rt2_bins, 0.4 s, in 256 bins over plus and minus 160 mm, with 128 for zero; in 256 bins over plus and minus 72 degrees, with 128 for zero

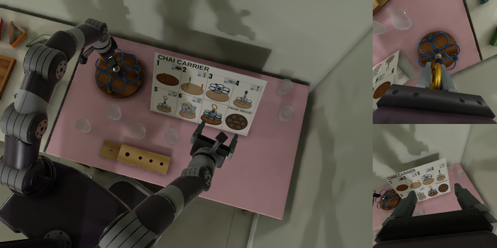R 486 -200 427, 75 14 -64, 18 -98 0, 94. L 533 309 213, -1 -1 -100, 36 93 -1, 22. Base. Camera 229 -270 1510, 20 15 -97, 58 -82 0

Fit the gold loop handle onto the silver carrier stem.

0 128 128 128 128 128 128 0 141 135 126 128 128 133 255 128 128 128
